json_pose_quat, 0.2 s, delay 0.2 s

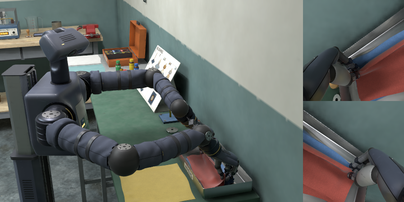R 673 -174 44, -1 3 -100, 96 28 0, 0, tips 17 40 124, 24 52 126, 6 52 125, -10 43 56, -22 42 51. L 616 22 43, 1 -3 -100, -96 -28 0, 0, tips 16 -37 125, 24 -50 126, 6 -50 125, -10 -43 56, -22 -42 51. Base. Camera 477 -1406 843, -5 93 -37, 100 5 -2
{"right": {"position": [0.673, -0.174, 0.044], "rotation": [0.014, -0.601, -0.799, -0.009], "gripper": 0.000, "thumb": [0.017, 0.040, 0.124], "index": [0.024, 0.052, 0.126], "middle": [0.006, 0.052, 0.125], "ring": [-0.010, 0.043, 0.056], "little": [-0.022, 0.042, 0.051]}, "left": {"position": [0.616, 0.022, 0.043], "rotation": [0.011, 0.799, -0.601, 0.012], "gripper": 0.000, "thumb": [0.016, -0.037, 0.125], "index": [0.024, -0.050, 0.126], "middle": [0.006, -0.050, 0.125], "ring": [-0.010, -0.043, 0.056], "little": [-0.022, -0.042, 0.051]}, "base": [0.000, 0.000, 0.000]}

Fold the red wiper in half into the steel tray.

{"right": {"position": [0.673, -0.174, 0.036], "rotation": [0.014, -0.601, -0.799, -0.005], "thumb": [0.021, 0.081, 0.099], "index": [0.018, 0.030, 0.114], "middle": [0.004, 0.031, 0.111], "little": [-0.021, 0.041, 0.051]}, "left": {"position": [0.617, 0.022, 0.035], "rotation": [0.015, 0.799, -0.601, 0.012], "thumb": [0.022, -0.081, 0.098], "index": [0.016, -0.027, 0.113], "middle": [0.004, -0.031, 0.112], "little": [-0.021, -0.042, 0.051]}}
